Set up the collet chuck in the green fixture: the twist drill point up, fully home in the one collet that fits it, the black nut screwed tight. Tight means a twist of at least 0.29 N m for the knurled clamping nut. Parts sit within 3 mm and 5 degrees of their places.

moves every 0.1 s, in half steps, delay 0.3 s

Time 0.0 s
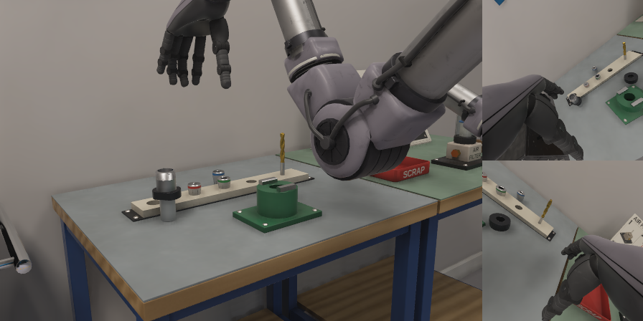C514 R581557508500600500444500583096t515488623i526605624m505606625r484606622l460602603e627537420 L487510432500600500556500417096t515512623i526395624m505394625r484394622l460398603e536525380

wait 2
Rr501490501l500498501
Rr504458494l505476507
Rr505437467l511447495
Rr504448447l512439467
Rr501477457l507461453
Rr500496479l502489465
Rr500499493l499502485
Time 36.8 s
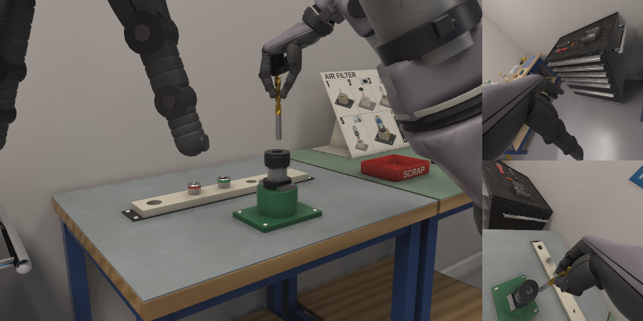C514 R519519469490599504407489534003t515536624i521554626m505554625r488542556l472539551e606529470 L480510307500600500599500489096t515512623i526395624m505394625r484394622l460398603e551525312

hold
hold
R500506500500500502500
R500514500502500504500
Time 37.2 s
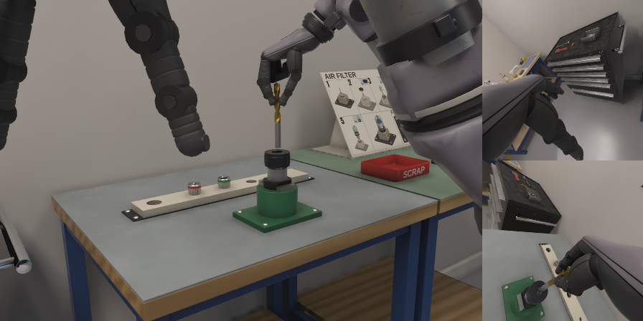C514 R519522465490599503404489527003t515536624i521554626m505554625r488542556l472539551e605533465 L480510307500600500599500489096t515512623i526395624m505394625r484394622l460398603e551525312

R500518500
R500520498
R500522500
R500526500
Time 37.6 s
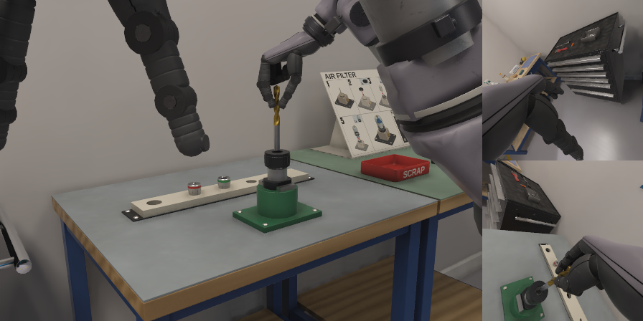C514 R518524466488599504405488527003t515536624i521554626m505554625r488542556l472539551e607534464 L480510308500600500599500489096t515512623i526395624m505394625r484394622l460398603e551525312

R500534500
R500538500
R500534500
R500524500
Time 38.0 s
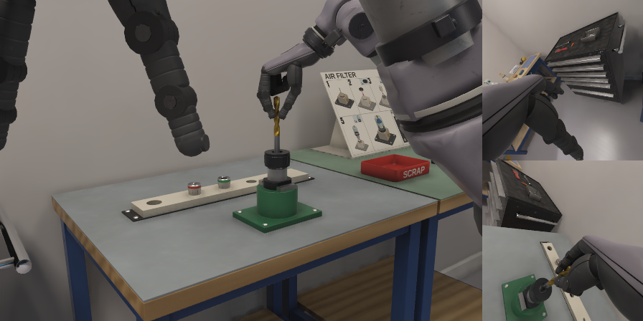C514 R518529465488599504405488527003t515536624i521554626m505554625r488542556l472539551e610536462 L480510308500600500599500489096t515512623i526395624m505394625r484394622l460398603e551525312

R500512500
hold
hold
Rt501508498i500495499m500496499
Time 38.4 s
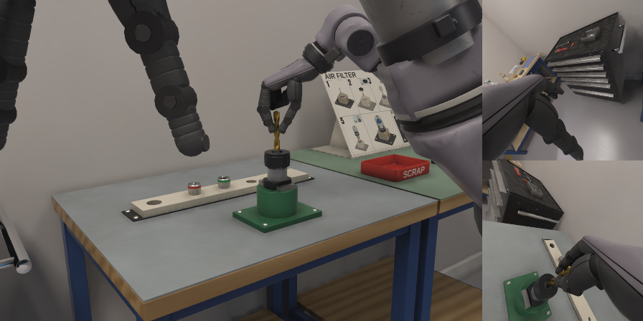C514 R518535465488599504405488527003t515536624i521554626m505554625r488542556l472539551e613538459 L480510307500600500599500489096t515512623i526395624m505394625r484394622l460398603e551525312

R500500500t500499500i500499500m500499500
Ri500501500m500501500
R500500500500498500500
R500504502494484499500t500500499i500501500m500502500
R499506504488468500500i500501500
R501508508484456498500t500495500i501506500m500505500
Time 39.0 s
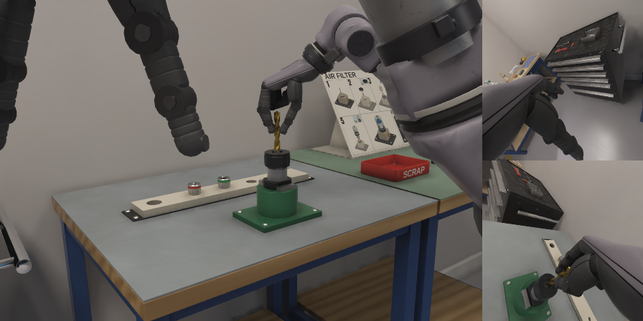C514 R518536465488599504405488527006t515534624i521555626m505555626r488542556l472539551e614538459 L480510308500600500599500489096t515512623i526395624m505394625r484394622l460398603e551525312

R501512504479448495500t500491500i501511499m500510499r500499505l500499504
R499512504475442491500t500488501i501513500m500512500r500498506l501498505
R495510507475440491500t500489501i501512500m500512500r500498506l501498505
R493510507476440489500t500489500i501511500m500511500r500499505l500499504
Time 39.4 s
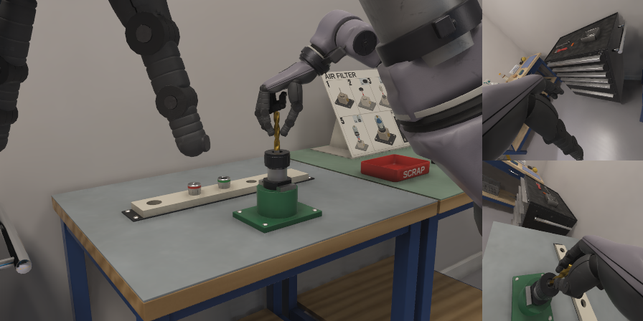C514 R519537466491599493400491503012t515531624i521559626m505559626r488542556l472539551e622525477 L481510308500600500599500489096t515512623i526395624m505394625r484394622l460398603e551525312

R493510505478440487500t500489500i501510500m500511500l500500503
R494510501480440484500t500489500i501510500m500511500r500500503
R494510501484444484500t500494500
R494508499488452485500t500498500l500500501
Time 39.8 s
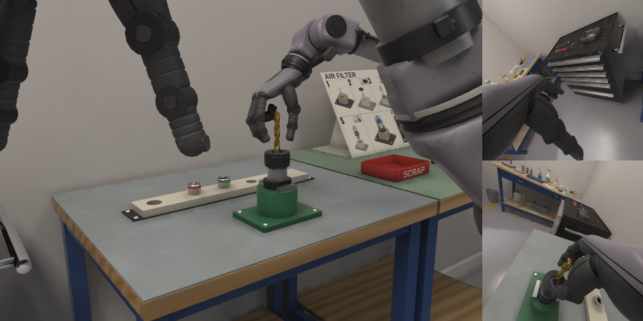C514 R518540467507597475408497460041t515518624i523574626m505574625r489540564l473537558e618512488 L480510308500600500599500489096t515512623i526395624m505394625r484394622l460398603e551525312

R496508499492462487500t500501500
R498514498497478492500
R500522500
R502528500
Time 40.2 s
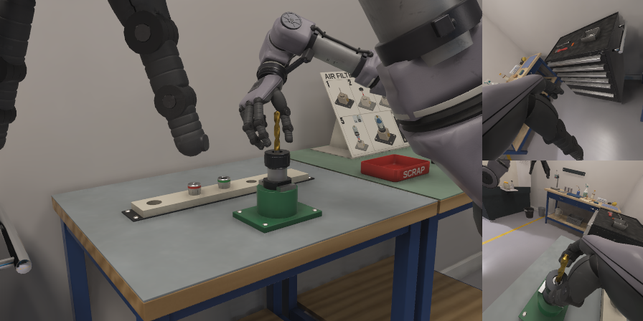C514 R518542466528592471430499429057t515510624i524582626m505583625r489540566l473537559e597518479 L480510308500600500599500489096t515512623i526395624m505394625r484394622l460398603e551525312

R500530500
R500524500
R500514500
R500506500
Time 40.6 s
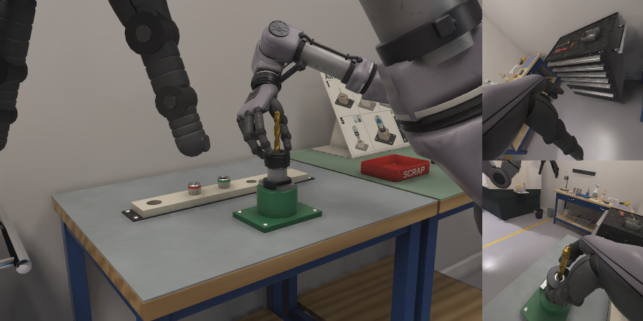C514 R518547466532591472435500424057t515511625i524582626m505583625r489540566l473537560e591519474 L480510308500600500599500489096t515512623i526395624m505394625r484394622l460398603e551525312

hold
hold
hold
Rt500503500i500497500m500496500
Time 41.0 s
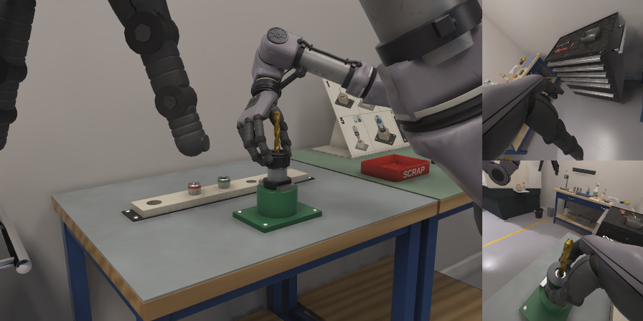C514 R518550466532591472434500424057t515511625i524582626m505583625r489540566l473537560e591520473 L480510308500600500599500489096t515512623i526395624m505394625r484394622l460398603e551525312

R500498500t500505500i500496500m500495500
Ri500495500m500495500
R500500500t500504500i500495500m500495500
R500502500t500504500i499494500m500495500
R500502500500502500500t500501500i500499500m500499500
R500502502500506500500t501513498i500494499m500495498r500500498l500500499
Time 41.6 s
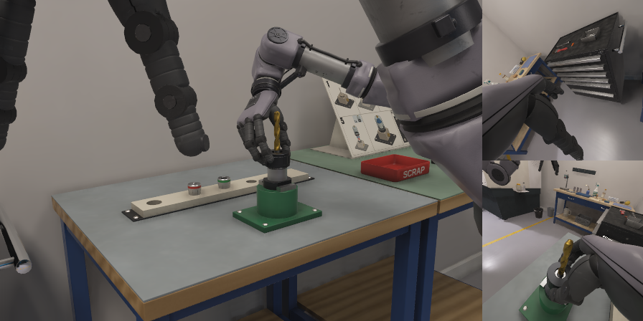C514 R518550466532591472434500425049t515515625i523579626m505578625r489540566l473537560e591520473 L480510308500600500599500489096t515512623i526395624m505394625r484394622l460398603e551525312

R502502502500518500500t502526494i499489497m500490496r500500497l500500497
R502502504500546500500t503533491i499483496m500485495
R505500505500572500500r500500497
R507500505500582500500t503533491i499482497m500484496r500500497l500500498
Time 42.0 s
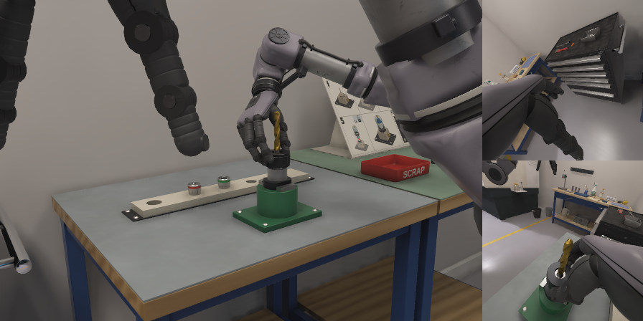C514 R518550466531591471432500427045t515516624i523576626m505576625r489540565l473537559e592521474 L480510308500600500599500489096t515512623i526395624m505394625r484394622l460398603e551525312

R507500505500586500500l500500498
R508502503500586500500i499482496r500500497l500500498
R508502501500584500500l500500498
R508502499500584502500r500501497l500501498
